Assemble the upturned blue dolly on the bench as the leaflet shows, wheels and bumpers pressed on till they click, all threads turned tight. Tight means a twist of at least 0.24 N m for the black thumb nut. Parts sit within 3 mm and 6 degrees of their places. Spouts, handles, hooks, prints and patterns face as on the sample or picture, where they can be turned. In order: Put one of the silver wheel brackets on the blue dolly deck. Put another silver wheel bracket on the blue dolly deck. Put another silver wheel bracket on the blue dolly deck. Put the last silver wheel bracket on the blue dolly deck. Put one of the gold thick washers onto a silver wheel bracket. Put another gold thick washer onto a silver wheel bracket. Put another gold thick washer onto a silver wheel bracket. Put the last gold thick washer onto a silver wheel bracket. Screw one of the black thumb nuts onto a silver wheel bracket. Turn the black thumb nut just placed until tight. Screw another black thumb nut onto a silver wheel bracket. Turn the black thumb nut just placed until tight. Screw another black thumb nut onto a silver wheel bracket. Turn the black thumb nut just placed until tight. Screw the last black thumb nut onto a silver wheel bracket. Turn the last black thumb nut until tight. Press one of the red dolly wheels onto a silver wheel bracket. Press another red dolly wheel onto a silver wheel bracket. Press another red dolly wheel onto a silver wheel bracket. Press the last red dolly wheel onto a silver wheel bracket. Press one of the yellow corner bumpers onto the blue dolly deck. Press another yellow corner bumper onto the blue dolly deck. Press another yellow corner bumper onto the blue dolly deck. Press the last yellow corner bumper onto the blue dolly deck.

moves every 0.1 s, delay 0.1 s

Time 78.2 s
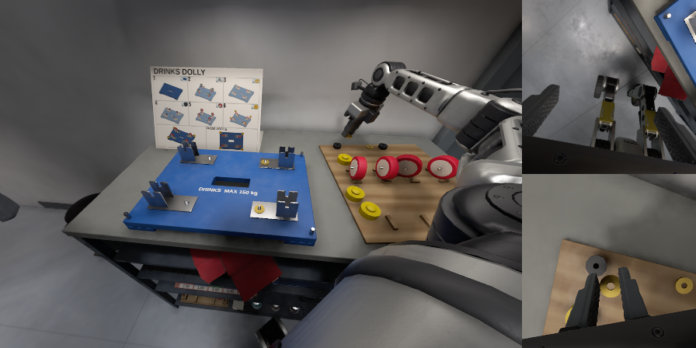C542 R576582395488597522588500548023e598535313 L418542270500600500583500555110e383506210 E466542

R446489490500494500500
R445490489499494500500
R444492489499495500500
R444493489500495500500e485500514
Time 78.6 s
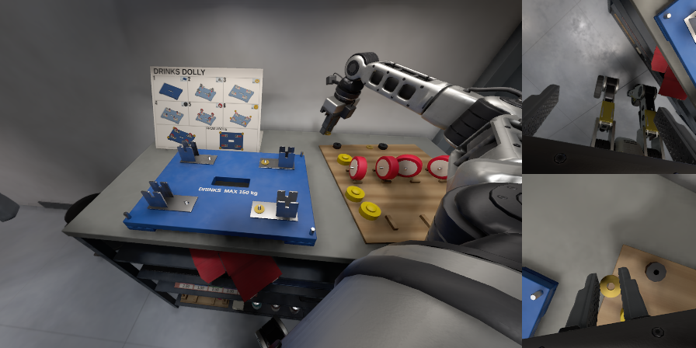C542 R556578391487597521584500555023e595536315 L418542270500600500583500555110e383506210 E466542

R445495490500494501500
R445495490500494501500
R445497489500494500500
R444497489500494500500
